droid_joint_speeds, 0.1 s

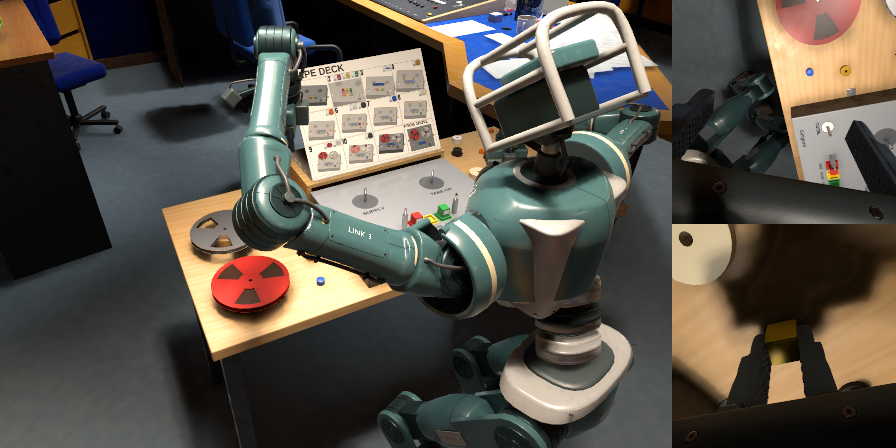R joints 88 88 -97 110 -93 82 62, 363 -445 24, -1 0 -100, -64 -76 0, 23. L joints 147 54 -108 94 -55 116 93, 369 299 374, 0 0 -100, 76 -65 0, 110. Torso joints 265. Base. Camera -332 768 838, 62 -52 -59, -65 -76 -2

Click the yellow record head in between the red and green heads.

[0.11, -0.01, 0.17, 0.17, 0.02, 0.33, 0.09, 1.00, 0.00, 0.00, 0.00, 0.00, 0.00, 0.00, 0.00, 0.00, 0.000, 0.000, 0.000, 0.00]
